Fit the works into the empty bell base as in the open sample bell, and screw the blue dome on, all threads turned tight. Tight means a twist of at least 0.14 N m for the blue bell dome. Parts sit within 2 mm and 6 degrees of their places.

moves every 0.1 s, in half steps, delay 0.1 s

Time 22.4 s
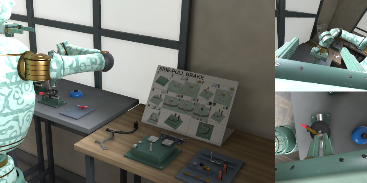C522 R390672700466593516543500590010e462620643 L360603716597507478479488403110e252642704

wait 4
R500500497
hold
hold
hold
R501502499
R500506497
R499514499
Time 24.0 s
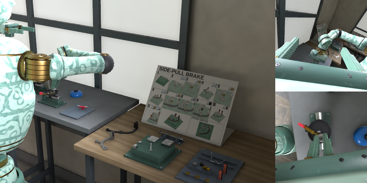C522 R390678700466593516543500590011e462623642 L360603716597507478479488403110e252642704

hold
hold
R500500500
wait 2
R501506499
R501514499
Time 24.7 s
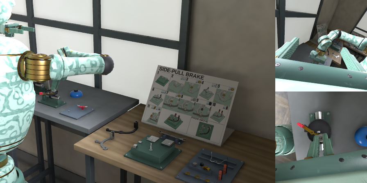C522 R390679700466593516543500590011e462624642 L360603716597507478479488403110e252642704

R501514499
R501510499
hold
R501502499499500499510
R501500499499500499505
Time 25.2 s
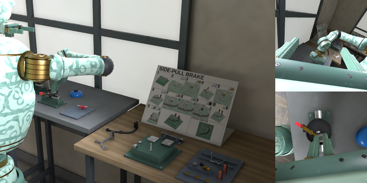C522 R390682700466592516543500590011e462626642 L360603716597507478479488403110e252642704

hold
hold
hold
hold
R500480500
R500462500500502500500
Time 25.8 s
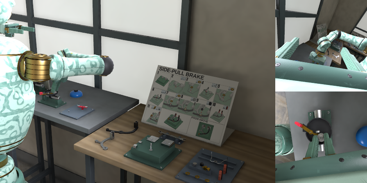C522 R390682700466593515543501590016e462625642 L360603716597507478479488403110e252642704

R504454496499510499500
R512456492497518497500
R523470487496526496500
R535484482496532496540
R541494479496534496540
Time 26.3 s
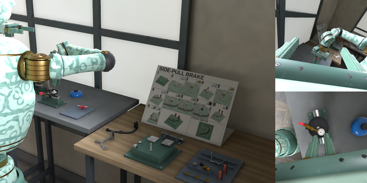C522 R394672698471594519557501582021e464619641 L360603716597507478479488403110e252642704

R542500478496534496540
R539504478496534496529
R539506478497534497500
R542508478497534497500
R542508478497536497500
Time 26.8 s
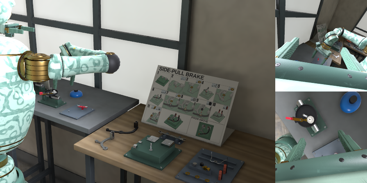C522 R405672692481595524581501559085e470619632 L360603716597507478479488403110e252642704

R541510479500536497500
R539512478500534497500
R539514478500534497500
R541514479501534499500
R539516480503534500500
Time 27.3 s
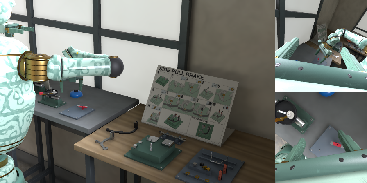C522 R416676686492595529596499529085e474620623 L360603716597507478479488403110e252642704

R538518479503536500500
R538520479504536499500
R536520480504534499500
R535524482504534499500
R532528484506534500500
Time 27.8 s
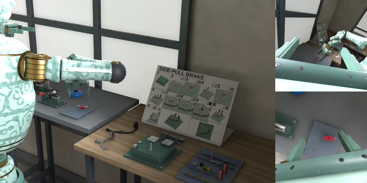C522 R427682681503594534600499493085e477623611 L360603716597507478479488403110e252642704

R525528488506530500500
R514526492506522500500
R506516495504512499500
R501504499501504499500
hold
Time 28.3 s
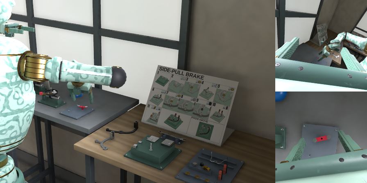C522 R431687679509593537597500476085e477627608 L360603716597507478479488403110e252642704

hold
R497514497500498500482
R497530497500496500500
R497532497
R499524499500498500500
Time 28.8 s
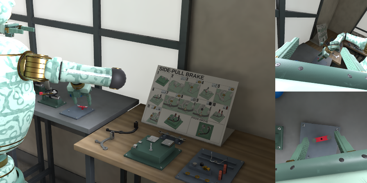C522 R431691679509593537597500477067e477628608 L360603716597507478479488403110e252642704

R499512499
hold
hold
R500500500500500500477
hold
hold
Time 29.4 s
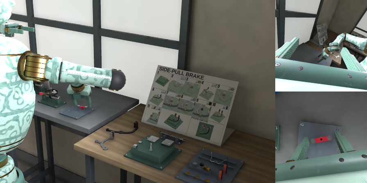C522 R430694679508593537598500478062e476630608 L360603716597507478479488403110e252642704

hold
hold
hold
R499480499
R497458500
R483446508500506500500e499474525
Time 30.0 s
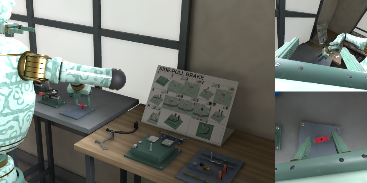C522 R430691679508593537598500478054e477629608 L360603716597507478479488403110e252642704

R465442518499512501500
R441444530499516501500
R425448539499518501500
R415454543499518499500
R410460544500518500500e438470616
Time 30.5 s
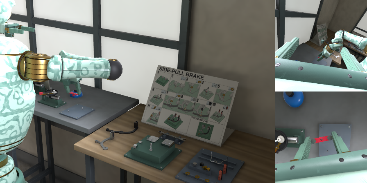C522 R417676686513593534594500465054e472624625 L360603716597507478479488403110e252642704

R409466546500518500500e432450609
R410472544500518500500e421446600
R412482543501518501500e417454584
R420492540501516501500e421476567
R444506527501512501500e440498544
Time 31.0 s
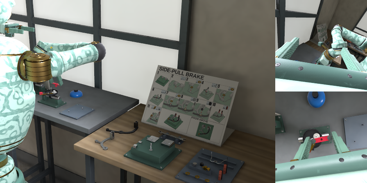C522 R391669700520593532586499448054e448611657 L360603716597507478479488403110e252642704

R468518516501508501500e465504524
R487514507
hold
R499500499500500500500
hold
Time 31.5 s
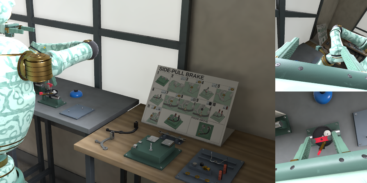C522 R386672702520593531584500445054e443612660 L360603716597507478479488403110e252642704

hold
R503500500
R506500500
R504504502
R500508500
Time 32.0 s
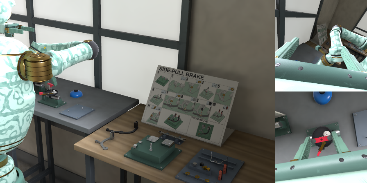C522 R387672702521593531583500445054e443612660 L360603716597507478479488403110e252642704

R499508499
R500506497
hold
hold
hold
R500510500
